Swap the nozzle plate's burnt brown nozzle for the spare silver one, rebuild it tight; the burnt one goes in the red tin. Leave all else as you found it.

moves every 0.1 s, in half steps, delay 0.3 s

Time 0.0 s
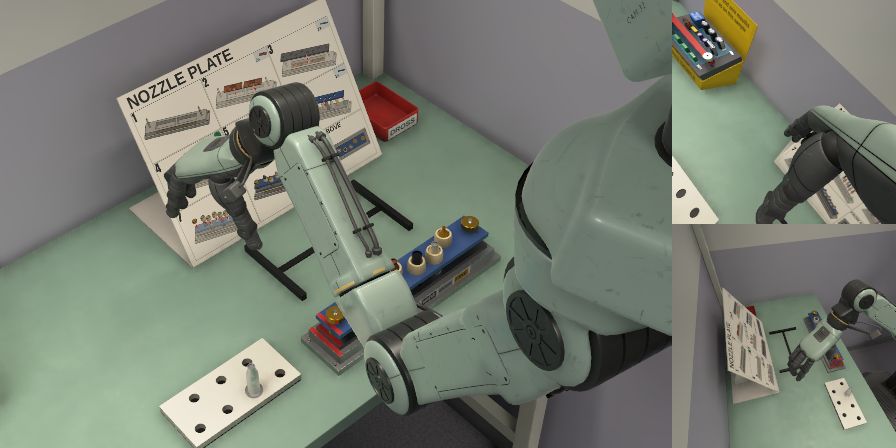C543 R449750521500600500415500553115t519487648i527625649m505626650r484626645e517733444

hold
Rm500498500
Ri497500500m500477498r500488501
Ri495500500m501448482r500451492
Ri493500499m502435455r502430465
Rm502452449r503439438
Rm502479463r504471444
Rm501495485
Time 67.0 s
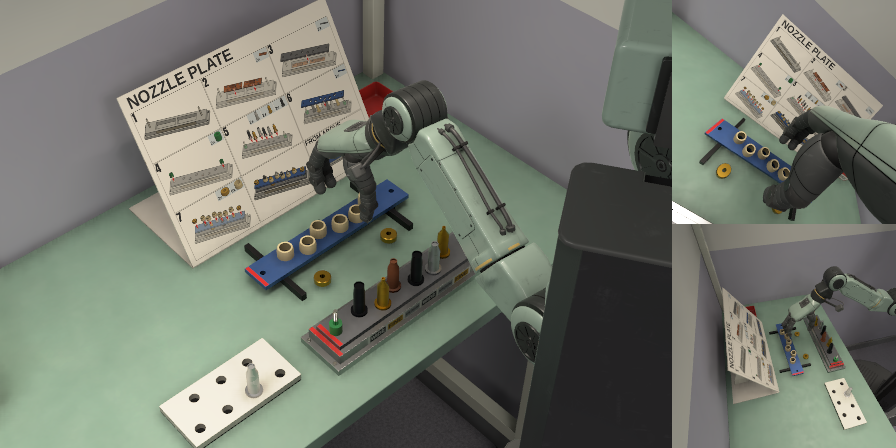C543 R497768552500600501433499574075t520509649i531603650m508603650r487548579e565747468

R544502438
R535502451
R523502467498502499500
R513502480
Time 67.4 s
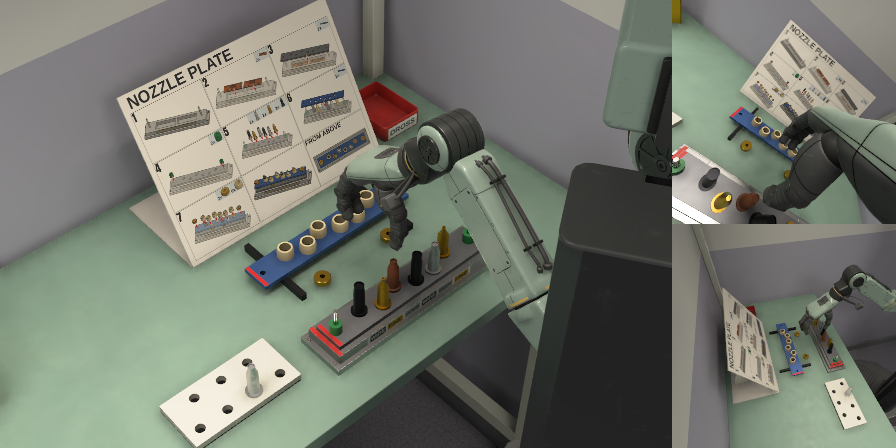C543 R508769537500600501433499575075t520509649i531603650m508603650r487548579e575751454

R506502492
R502500497
R500500500
hold
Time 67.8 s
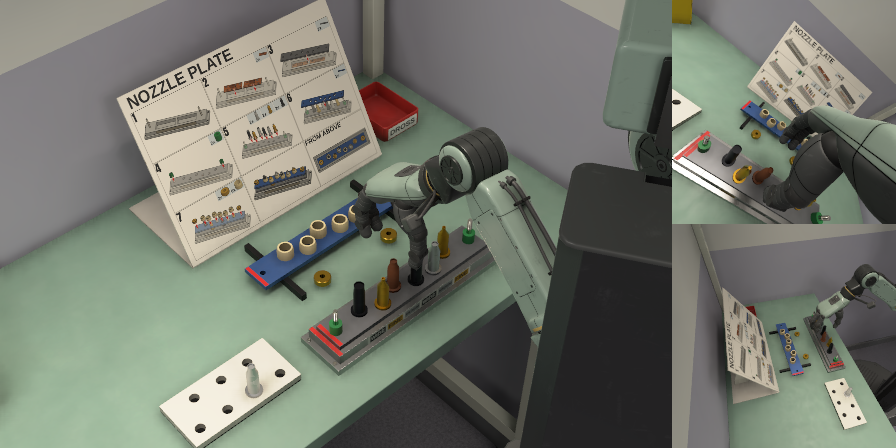C543 R514769529500600501434499575075t520509649i531603650m508603650r487548579e580752446

hold
Rt500498501i499504501m499494498
Rt500491501i495511501m498477488
Rt500484500i493517500m498455464
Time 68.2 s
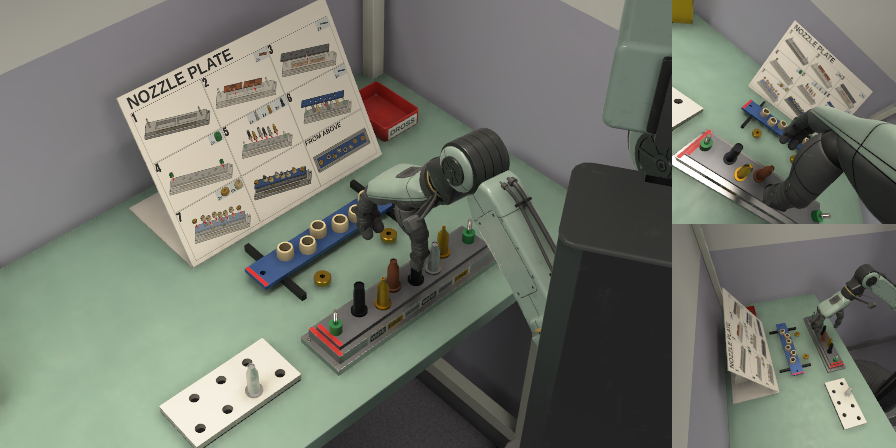C543 R514769528500600500434500575075t520509649i531603650m508603650r487548579e580752446

Rt500482498i492517498m500458447
Rt500487498i493511497m501475455
Ri497504498m501493480
Ri498502499m501498492
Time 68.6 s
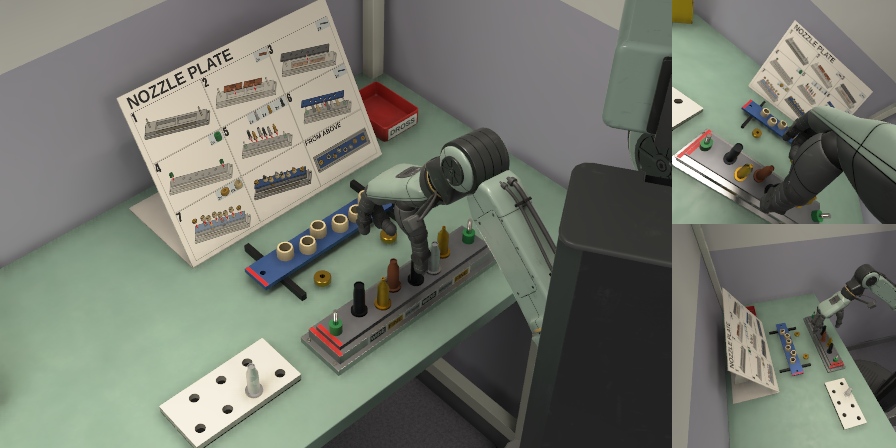C543 R514769528500600500434500575076t519497649i525618651m507567626r487548579e580752446

Rt500499500m500500496
hold
R500504500t500502501i499497501
R500514500t500506502i499493501
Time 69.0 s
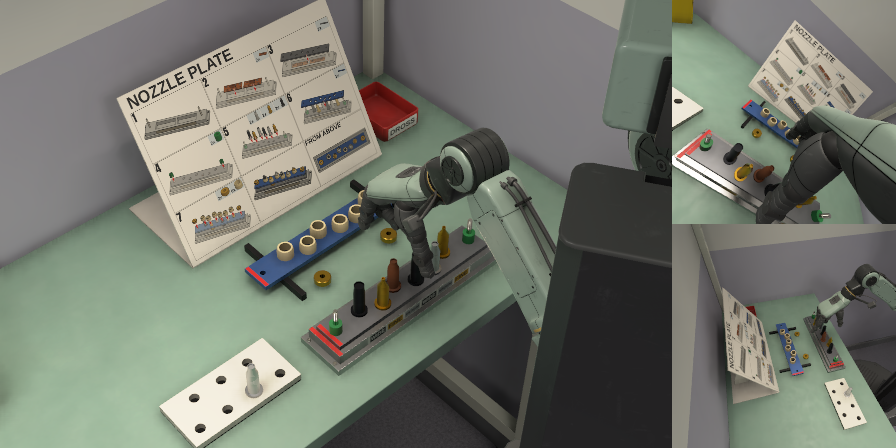C543 R514769528500600500434500575081t519487648i520622650m508552592r487548579e580752446

R501526498499500502500t500509501i500490500
R500540500t500510501i500491500
R500546500t500510500
R500540500t500507500i500495499
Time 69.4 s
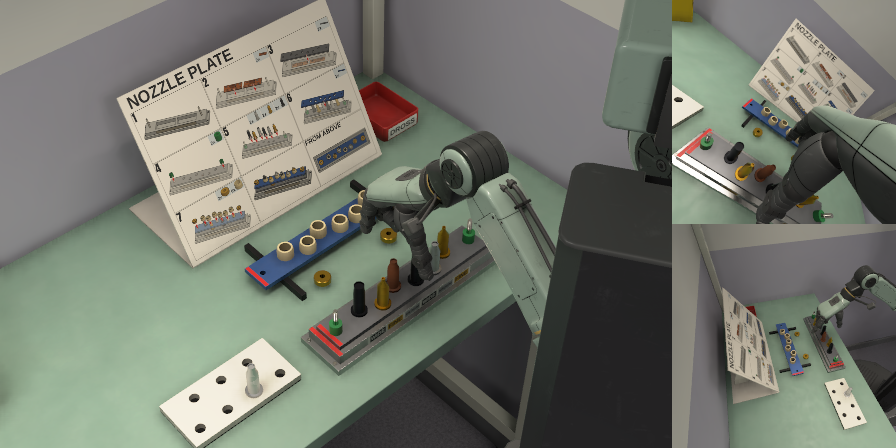C543 R514770528500600500434500575077t519489648i519618650m508553590r487548579e580752445

R500530497t500504499i500493500
R498522499t500502498i500491499
R500514500t500506499i500490500
R502508501t500509500i500489500
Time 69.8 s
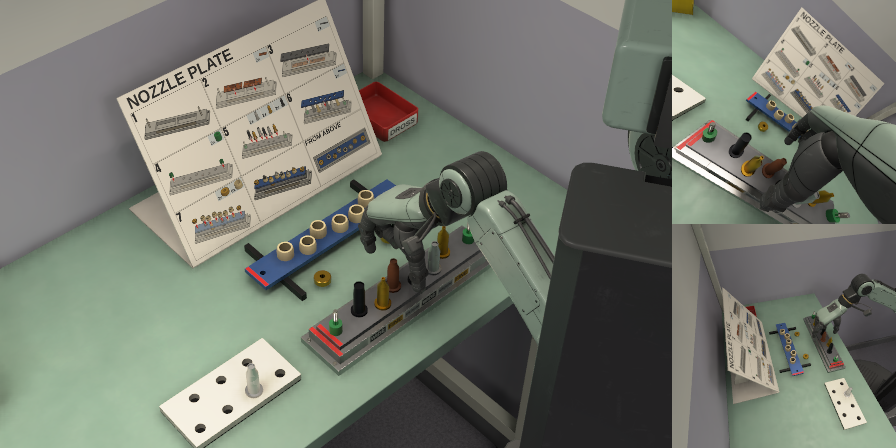C543 R514780528500600500434500575058t520502650i520607650m508553590r487548579e583752442

Rt500510500i500489500
R500500500t500511500i500489500
Rt500510500i500489500
Rt500510500i501488500
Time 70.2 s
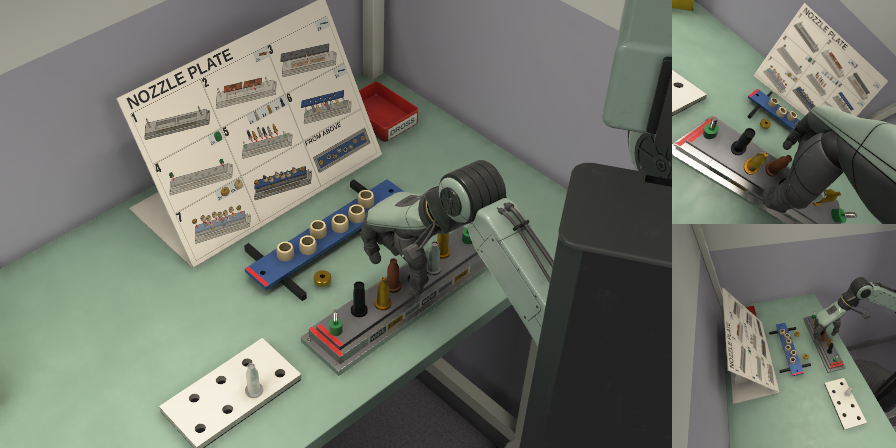C543 R514783528500600500434500575045t520509649i520595650m508553590r487548579e583752441

Rt500510500i501488500
Rt500510500i501488500
Rt500511500
Rt500511500i500495500
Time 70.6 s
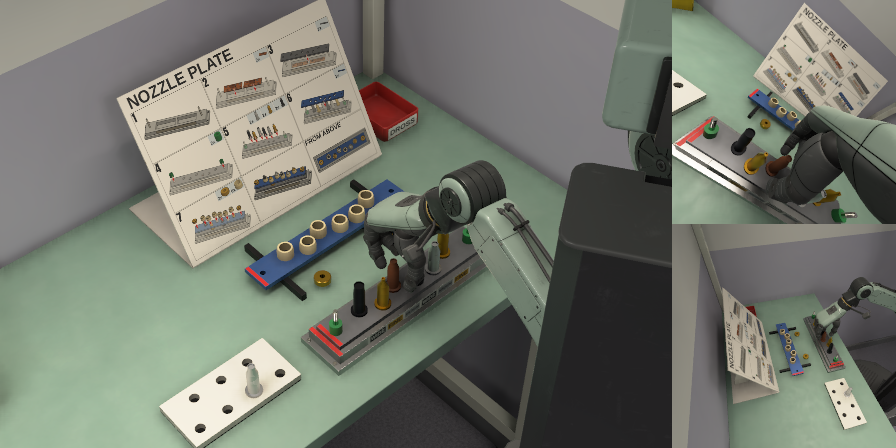C543 R514783528500600500434500575026t519521649i520581650m508552589r487548579e583752441

Rt500511500i501496500
Rt500508500i500499500
Rt500502498i501494498m500500499r500500499
Rt501508496i502486495m500500496r500500497
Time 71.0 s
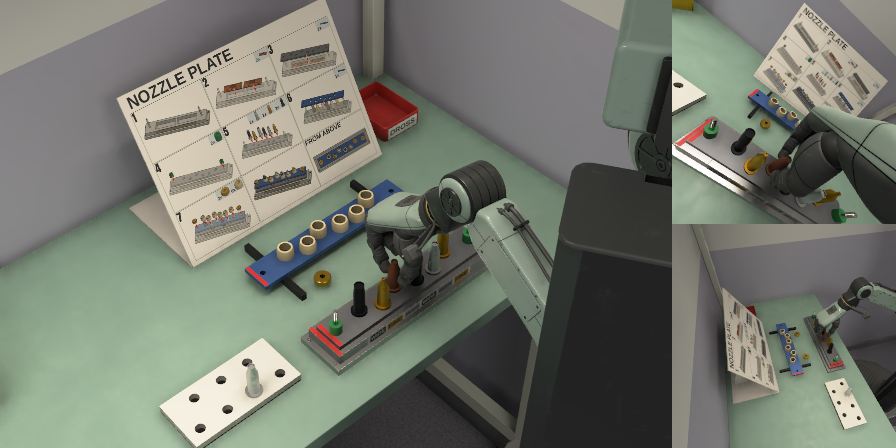C543 R514783528500600500434500575009t519534649i521572650m508553589r487548579e583752441

Rt502514494i504480492r500500496
Rt502516495i503483494m500500496
R501498498t502517495i503483494m500500496r500500497
R501492498r500500497
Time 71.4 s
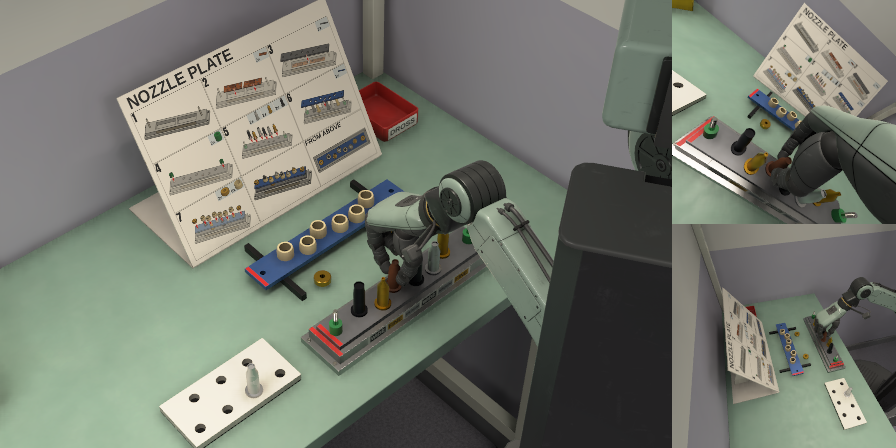C543 R514783528500600500434500575005t519536648i522569650m508553587r487548578e583752441

R501484498m500500496r500500497
R500476500m500500496r500501497
R500472500r500501497
R500466500m501500497r500501497
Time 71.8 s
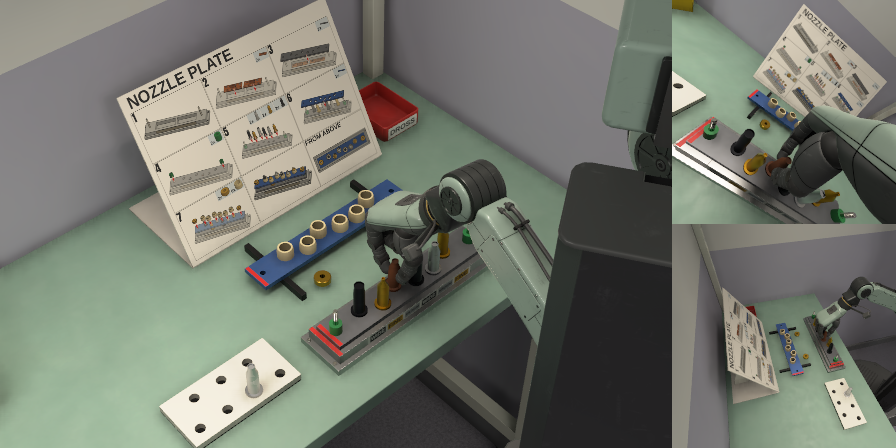C543 R514782528500600500434500575005t520537648i523568650m508553583r487548574e583752441

R500466500m501500497r500501497
R499472502
R500484500t503517495m500501498r500501498
R500492500
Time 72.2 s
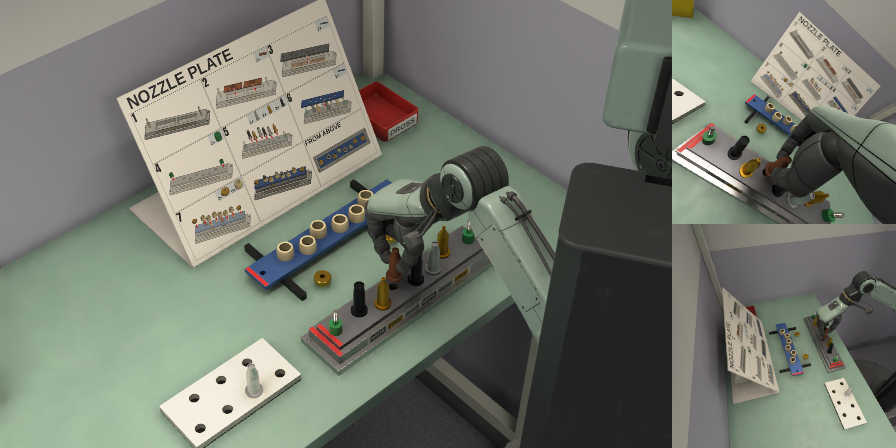C543 R514775528500600500434500575005t519537648i523568650m508553578r487550570e582752442

hold
hold
R493498509
R484496523503500502500
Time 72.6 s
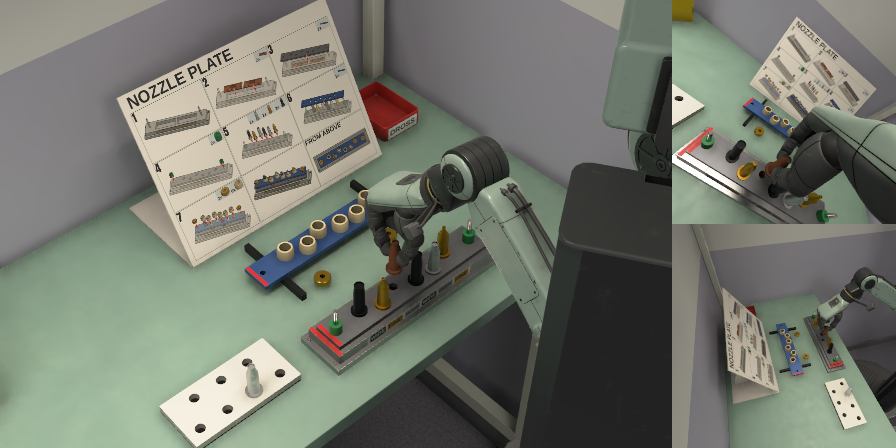C543 R514772528500600500434500575005t520537648i523568650m509554576r487551568e581752444

R477494543506502502500
R474492559508504503500
R479488572509504505500
R490488581508504506500
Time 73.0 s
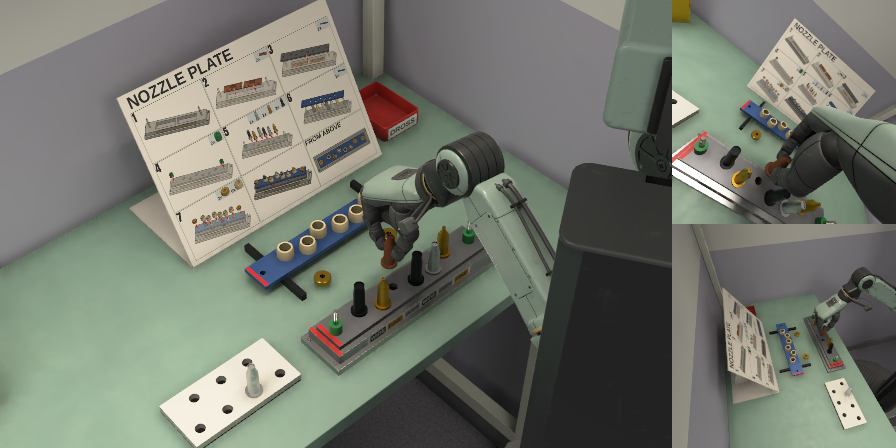C543 R512772532499600501434498575005t520537648i523568650m508554576r487551567e580752446

R504488586508504506500
R514490592511504506500
R523490597512506507500
R529490599512506507500
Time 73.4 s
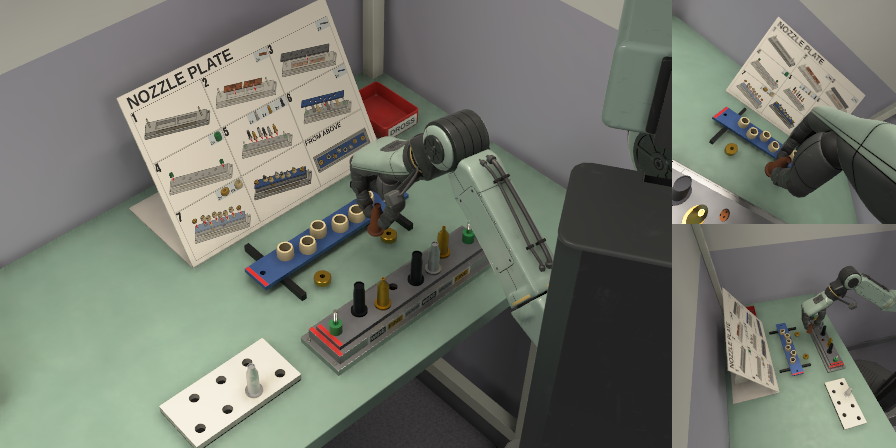C543 R508770546496600506436493577005t520537648i523568650m508554576r487551567e574751456

R531490600512504507500
R531490600512504507500
R531490600512506507500
R531490600512506507500t504517495r500501500
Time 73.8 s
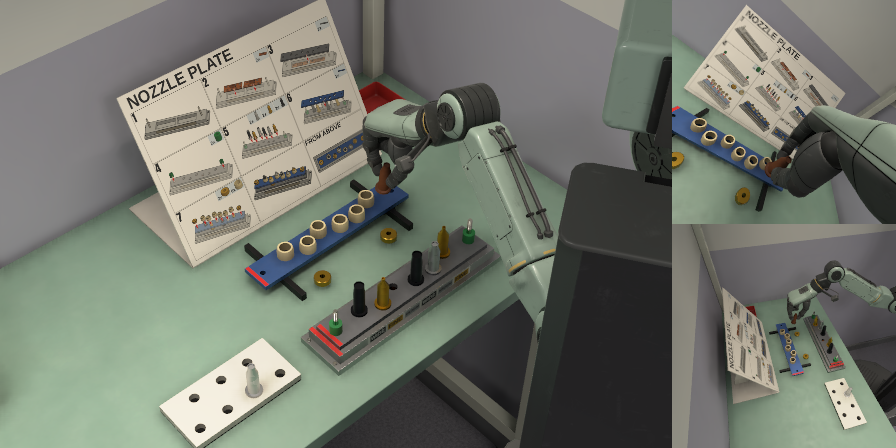C543 R513767570491599514440483578005t520537648i523568650m508554576r487551567e571748467

R527490602512506507500
R524490602511506509500
R517490602511506509500
R505492601514506508500
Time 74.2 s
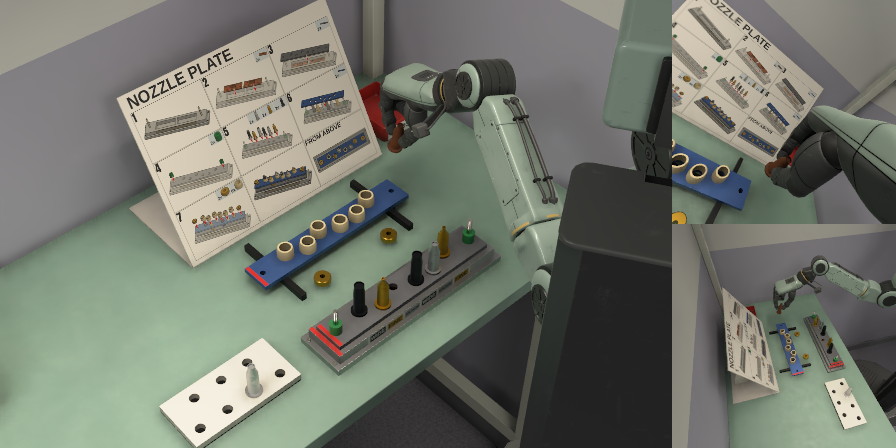C543 R518766590487597521443475578005t520537648i523568650m508554576r487551567e571745479

R494494602514504508500
R485494600512504507500
R479494592511506506500
R475496584509506507500
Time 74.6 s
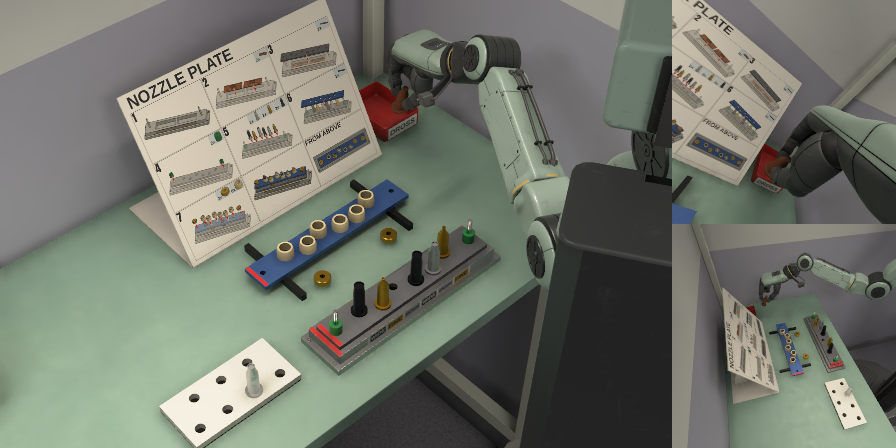C543 R521764616482594530448465578005t522537648i523568650m508554576r487552567e570738493

R473496573509504507500
R478496561509504505500
R484498543508502503500
R489498527505502504500
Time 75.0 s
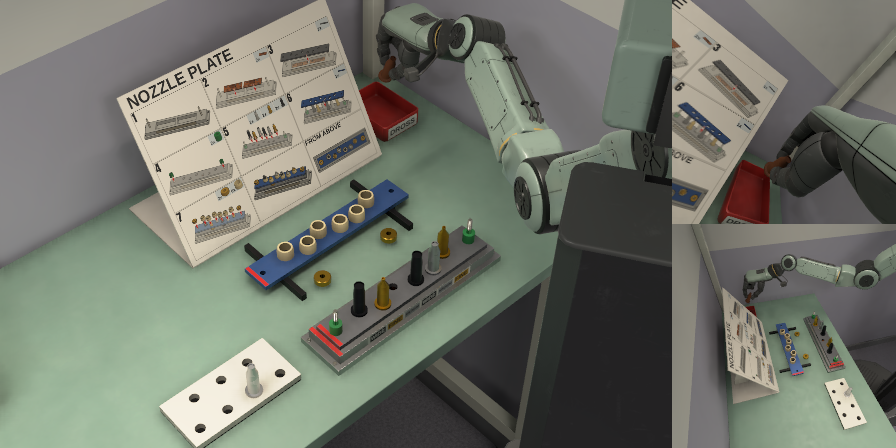C543 R516763636478591536453458577005t522537648i523568650m508554576r487552567e567726509

R495500513
hold
hold
hold
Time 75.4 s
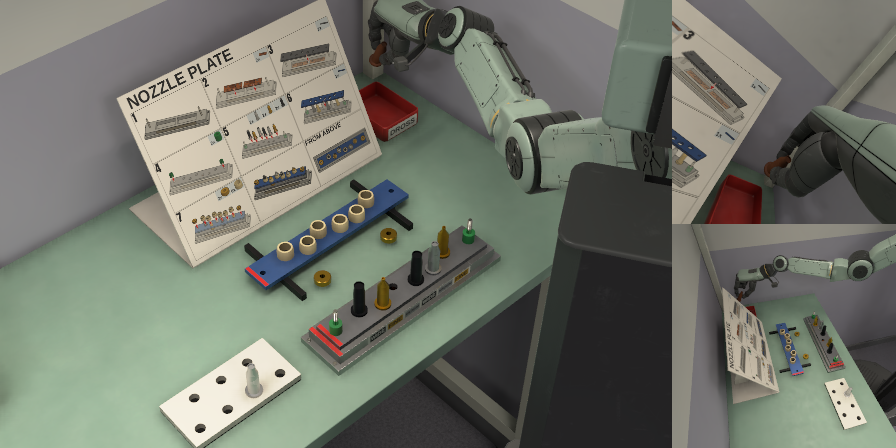C543 R512762645476589540455454577005t522537648i523568650m508554576r487552567e564717518

R498506499e500510497
R498522499e500524500
R500540500e500538500
R502548501e500544500
R502548501e500544500
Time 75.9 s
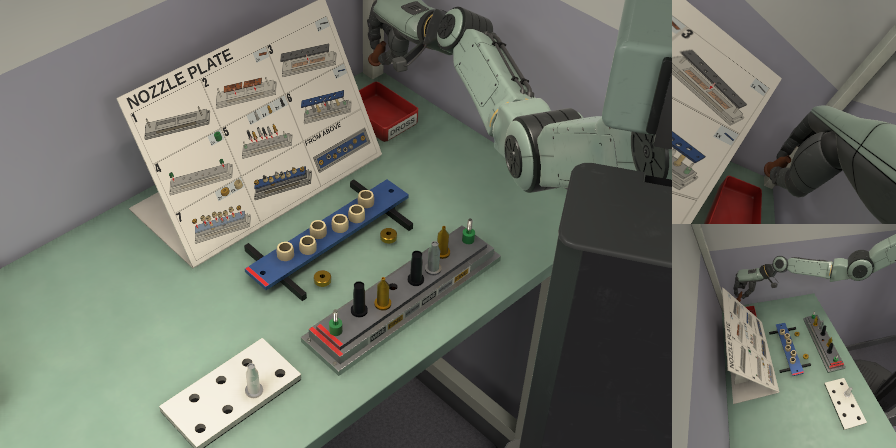C543 R512763645476588540456453576005t522537648i523568650m508554576r487552567e564717518

R500542500e500542500
R500530500e500544497
R500514500
hold
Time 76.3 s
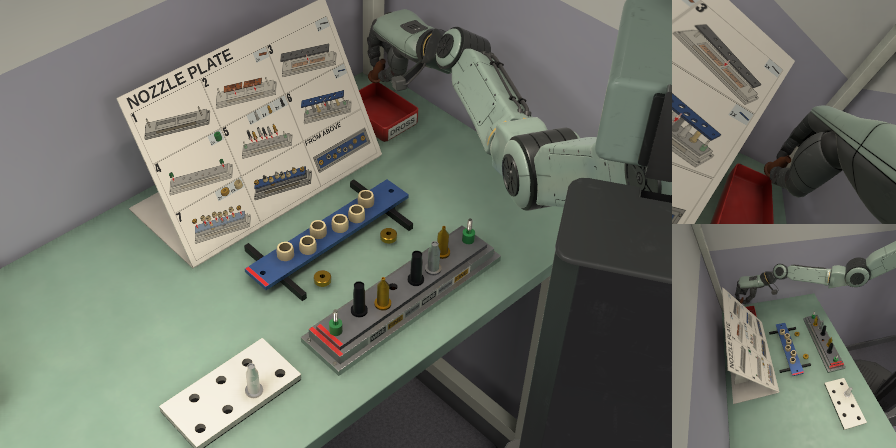C543 R512772645476588540456453576005t522537648i523568650m508554576r487552567e564726519

R501498498
Rt501517495
hold
hold
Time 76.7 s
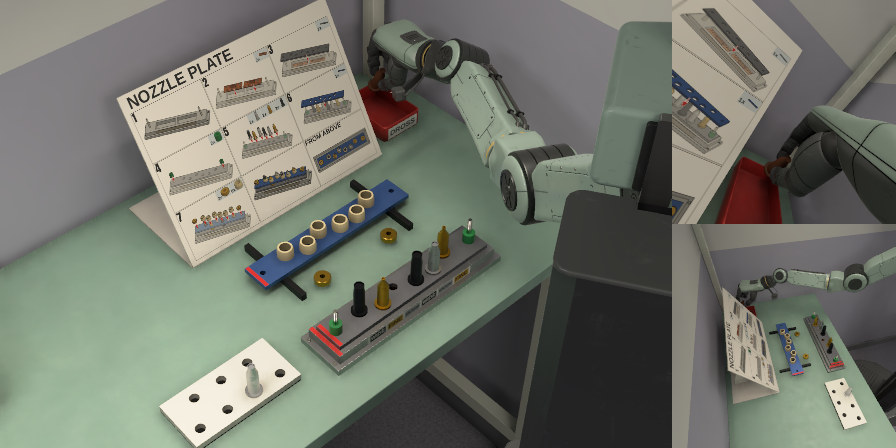C543 R512777645476588540456453576005t522537648i523568650m508554576r487552567e564731519

R500508500
R500518500
R501530498
R501540498
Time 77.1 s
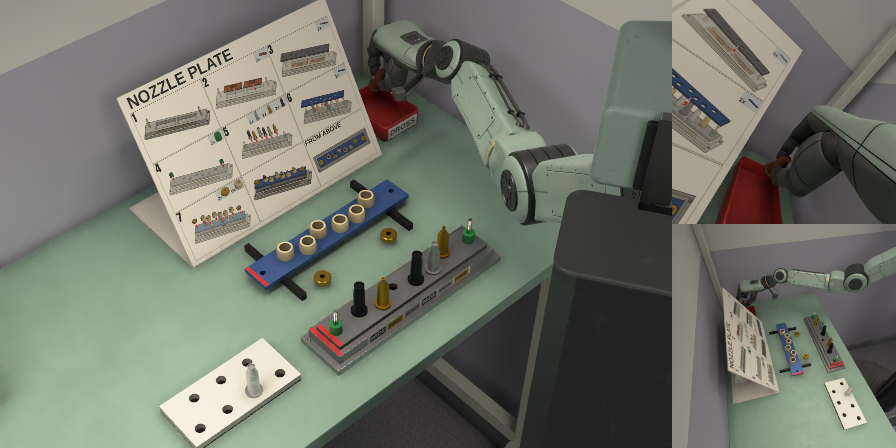C543 R512777645476588540456453576005t521537648i523568650m508554576r487552567e564731518

R503540500
R502534501501500498500
R501524498
R501516498t501514496i501485494
